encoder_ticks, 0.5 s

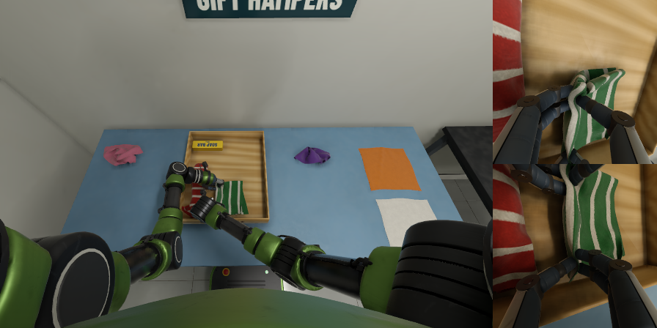R joints -57 11 68 0 -55 136, 389 140 56, 31 -33 -89, 3 -93 36, 0, tips 0 -7 143, 12 9 145, -12 8 145. L joints 9 8 65 61 -84 68, 506 142 55, 10 -34 -93, 3 -94 34, 0, tips 0 8 143, 12 -9 145, -12 -9 145. Torso joints 801. Base. Head 0 60. Camera 100 2 989, 49 0 -87, 0 -100 0
1399,2176,2818,2046,1426,3599,0,0,-7,143,12,9,145,-12,8,145,2150,2136,2792,2740,1094,2823,0,0,8,143,12,-9,145,-12,-9,145,801,0,0,2048,2047,2734

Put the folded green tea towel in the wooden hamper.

1368,2266,2655,2004,1460,3645,0,0,0,140,12,3,143,-12,3,142,2211,2182,2669,2773,1059,2730,0,0,1,140,12,-4,143,-12,-3,143,801,0,0,2048,2047,2733
